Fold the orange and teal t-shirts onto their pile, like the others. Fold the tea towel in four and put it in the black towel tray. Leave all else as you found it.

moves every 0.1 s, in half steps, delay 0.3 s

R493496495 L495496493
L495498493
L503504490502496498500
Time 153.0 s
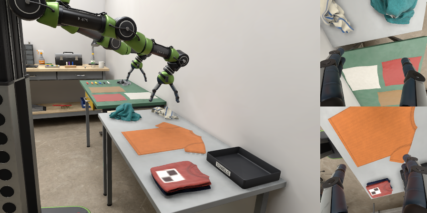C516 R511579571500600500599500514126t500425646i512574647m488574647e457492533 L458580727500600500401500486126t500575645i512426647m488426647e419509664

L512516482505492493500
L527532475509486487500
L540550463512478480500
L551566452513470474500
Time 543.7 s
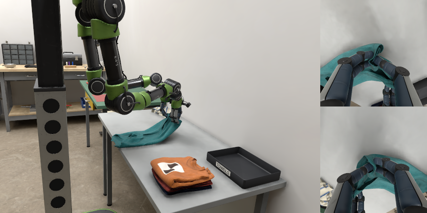C516 R530613585506599509452511413000t500492643i512508644m488509645e461567502 L518613611511599498597489477000t500507643i512492644m488491645e414569592

R436462469 L436462471
R451478478504498498500 L451478478500502496500
hold
hold
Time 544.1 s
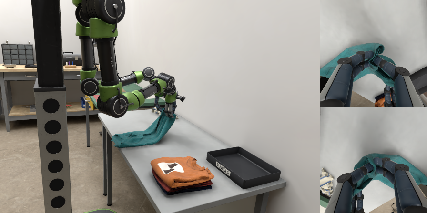C516 R521604581508599514455516412000t500492643i512508644m488509645e454569495 L509604607516599496595484475000t500507643i512492644m488491645e404569589

L498498498
hold
hold
hold
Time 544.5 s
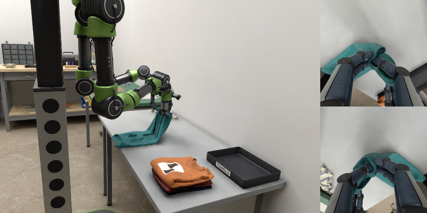C516 R516602579508599515455517412000t500492643i512508644m488509645e450569490 L505602605517598496595483474000t500507643i512492644m488491645e398569587

hold
R496500497 L496500498
hold
hold
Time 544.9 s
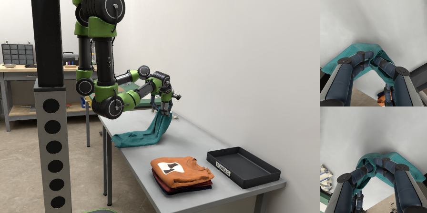C516 R516602579508599515455517412000t500492643i512508644m488509645e450569490 L505602605517599496595483474000t500507643i512492644m488491645e398569587

hold
R498498498 L498498498
hold
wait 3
R502498500 L502498500 B499500500
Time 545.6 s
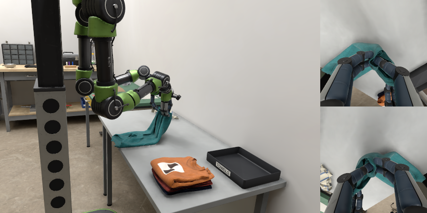C516 R516602579508599515455517412000t500492643i512508644m488509645e450569490 L504602605517599496595483474000t500507643i512492644m488491645e398569587

R504498500 L504498500 B498500500
R506498499 L506498499 B497501500
R508498499 L508498499 B496501500
R510500501 L510500501 B494502500
R514500502 L514500502 B493502500
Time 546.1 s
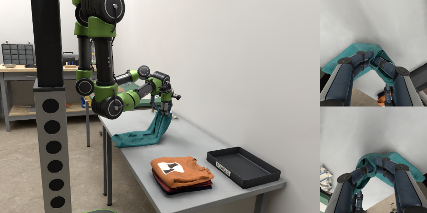C516 R516602579508599515455517412000t500492643i512508644m488509645e450569490 L505602605517599496595483474000t500507643i512492644m488491645e398569587

R518498502 L516498502 B492502500
R520498502 L520498502 B492502500
R524498501 L524498501 B491503500
R524500501 L526498501 B490503500
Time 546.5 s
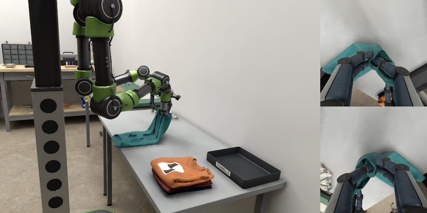C516 R515603579508599515455517412000t500492643i512508644m488509645e448569491 L504602605517599496595483474000t500507643i512492644m488491645e397569587

R529498503 L529498503 B488503499
R529498505 L529498505 B488503499
R532498502 L530498502 B487504500
R535498504 L535498504500500498500 B486504500
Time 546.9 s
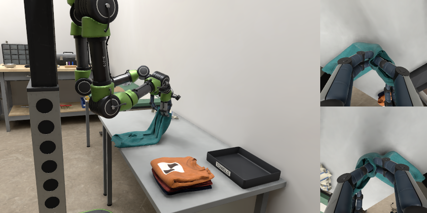C516 R515603578508599515455517412000t500492643i512508644m488509645e446569492 L504602605517599496595483474000t500507643i512492644m488491645e397569588

R537498506 L537500504 B485504500
R537498506 L537498506 B485504500
R539498503 L539498505 B485504500
R541498503 L541498505 B484504500
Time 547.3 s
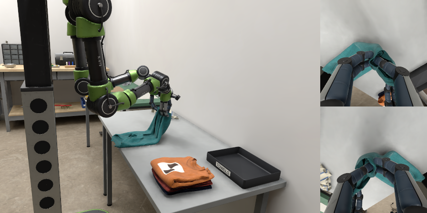C516 R515603578508599515455517412000t500492643i512508644m488509645e444569494 L503602604517599496595483474000t500507643i512492644m488491645e396569588

R543498505 L543498505 B484505500
R545498505 L545498505 B483505500
R545498505 L545498505 B483505500
R545498505 L545498505 B483505500
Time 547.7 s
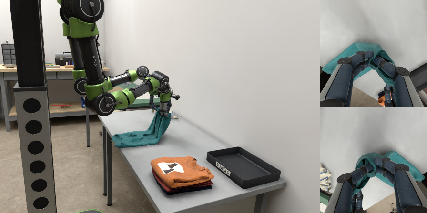C516 R515603578508599515455517412000t500492643i512508644m488509645e441568496 L503603604517598496595483474000t500507643i512492644m488491645e395569589

R545498505 L545498503 B483505499
R545500505 L545498505 B483505499
R547498504 L545498505 B482505500
R547498504 L545498507 B482505500
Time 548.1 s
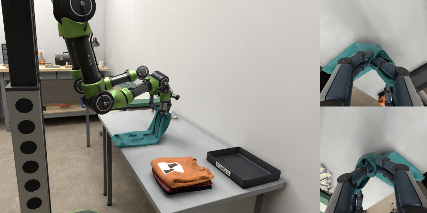C516 R515603578508599515455517412000t500492643i512508644m488509645e438567498 L503602604517598496595482474000t500507643i512492644m488491645e395568589

R545498507 L545496507 B483504500
R543498505 L545498505 B483504500
R545498505 L545498505 B483505500
R545498503 L543500505 B484505500
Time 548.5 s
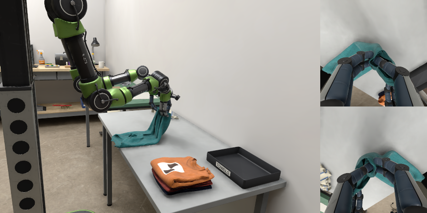C516 R515603578508599515455517412000t500492643i512508644m488509645e436565500 L503603604517598496595483474000t500507643i512492644m488491645e394566590

R541496505 L541496505 B485504500
R541498505 L541498505 B485504500
R541498503 L541498503 B485504499
R539498503 L537498504 B485504499
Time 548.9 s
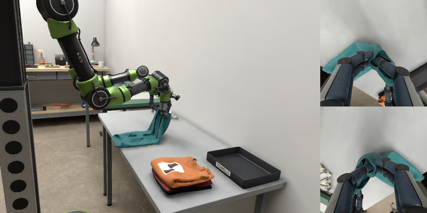C516 R515603578508599515455517412000t500492643i512508644m488509645e434563502 L503603604517598496595483474000t500507643i512492644m488491645e394564590

R535498504 L535498504 B486504500
R533498504 L533496504 B487504500
R531498504 L531498504 B488503500
R530498502 L531498504 B489503500
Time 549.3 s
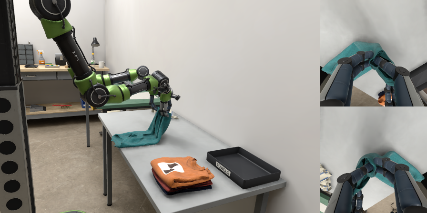C516 R515603577508599515455517412000t500492643i512508644m488509645e433561503 L503603604517598496595483474000t500507643i512492644m488491645e393562591

R529498503 L528498501 B490503500
R524498501 L526498501 B491503500
R523498503 L520498502 B492502500
R518498502 L518498502 B493502500
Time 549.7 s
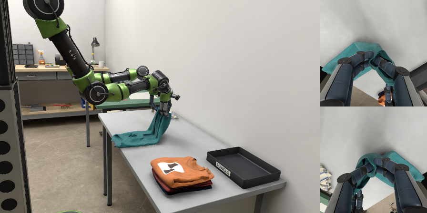C516 R515602578508599515455517412000t500492643i512508644m488509645e432559505 L503603604517598496595482474000t500507643i512492644m488491645e393559591

R516498502 L516498502 B494502500
R512498501 L514498500 B494502500
R510498501 L510498501 B496501500
R506498499 B497501500
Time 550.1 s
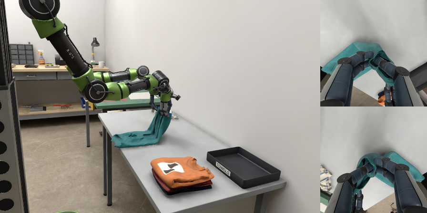C516 R515603578508599515455517412000t500492643i512508644m488509645e431557506 L504602604517598496595482474000t500507643i512492644m488491645e393557591

R504498500 L504498500
hold
hold
hold
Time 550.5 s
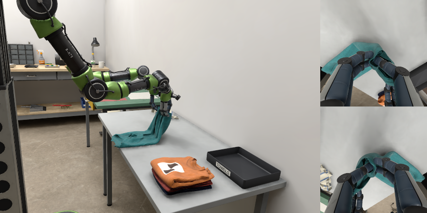C516 R516602578508599515455517412000t500492643i512508644m488509645e431556506 L504602604517598496595482474000t500507643i512492644m488491645e393556591

hold
R498498498
hold
hold
R462492484 L462492484
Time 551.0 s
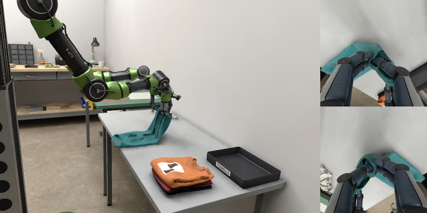C516 R516603578508599515455517412000t500492643i512508644m488509645e431556506 L504603604517598496595482474000t500507643i512492644m488491645e393556591

R426488471 L426488469
R392484456 L394484454
R377480452502500500500 L379482450
R375492448 L377492448500498502500
R377508448 L379508448
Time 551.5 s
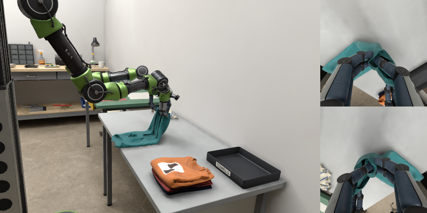C516 R512602576508599515455517412000t500492643i512508644m488509645e428558504 L501602602517598496595482474000t500507643i512492644m488491645e390558590

R381520450500502502500 L381520448498496502500
R381528450 L383528447
R388544453498504502500 L387544451500496502500
R392560454496506502500 L392560452500496504500
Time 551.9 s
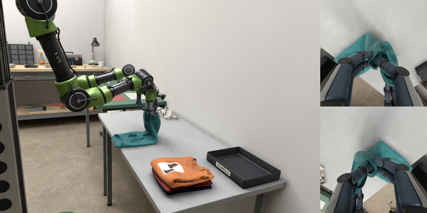C516 R494600569509598516455518413000t500492643i512508644m488509645e412565495 L482601595517598496595482475000t500507643i512492644m488491645e373565586

R398574458494506503500 L398574456501494506500
R404582459495506505500 L404582459501494506500
R417586466495506505500 L417584466501494508500
R430586472495506505500 L430586470501494508500
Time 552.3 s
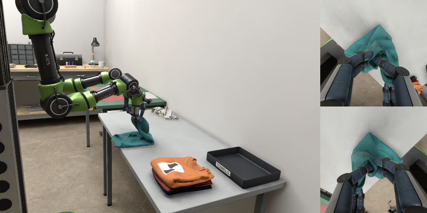C516 R476607562508599515453517413000t500492643i512508644m488509645e397569485 L465607587517599496596483476000t500507643i512492644m488491645e354569582

R439584477494506503500 L441584475501494508500
R445582478494506503500 L447584476501494506500
R456570483 L457570481
R468556486 L466556486
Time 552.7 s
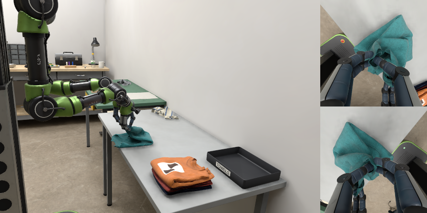C516 R463619556506599512450513415000t500492643i512508644m488509645e387569476 L452619581513599497597487480000t500507643i512492644m488491645e341569580

R479534492 L481534490
R489518495
hold
hold
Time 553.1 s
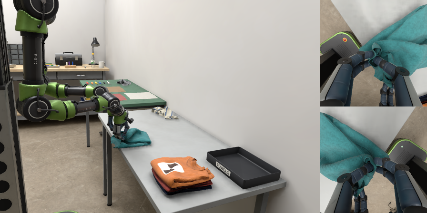C516 R456631553506599509447511416000t500492643i512508644m488509645e383569472 L445631578510599498598489482000t500507643i512492644m488491645e336569580

hold
hold
hold
L498498500
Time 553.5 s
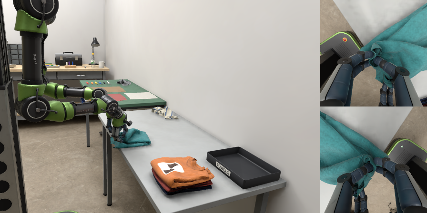C516 R455634553505599509447511416000t500492643i512508644m488509645e382569471 L444633577510599498598489482000t500507643i512492644m488491645e335569580

R500498500 L498498502
hold
hold
R498498500
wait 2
R498500496 L494502501
R495502491 L490502503
R494504487 L487504506
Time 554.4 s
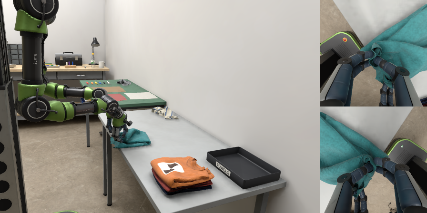C516 R455633553505599509447511416000t500492643i512508644m488509645e383569472 L444633578510599498598489482000t500507643i512492644m488491645e335569580

R494506485 L487504506
R494508487 L486506504
R495508491 L490508501
R495510493 L492510501
